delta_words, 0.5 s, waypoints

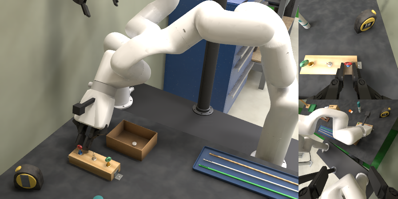R -138 371 1078, 36 77 -53, -92 39 -5, 89. L -165 679 788, -31 74 -60, -89 0 46, 18. Camera 740, 2 55 83, 100 -4 0

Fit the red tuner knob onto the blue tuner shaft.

L right 1 up 6 away 3 tipaway 0 open 13
